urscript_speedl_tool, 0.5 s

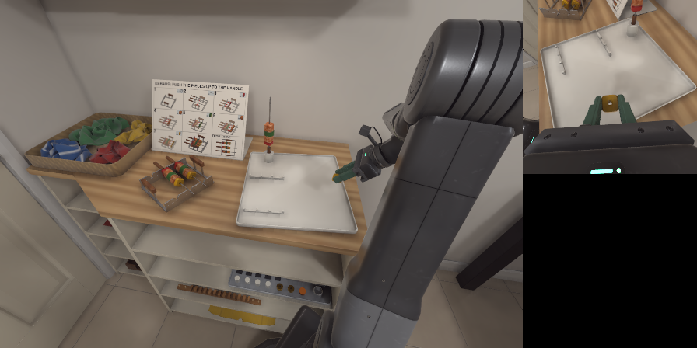R 247 455 552, -60 74 29, 43 0 90, 29. Base. Head 40 39. Camera 673, 0 63 78, 100 0 0

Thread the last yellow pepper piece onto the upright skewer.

speedl(in_tool([0.230, 0.057, -0.008, -0.04, -0.01, 0.05]), a=5)
rq_move(212)
set_base([0.000, 0.000, 0.000])
set_head([0.00, 0.00])
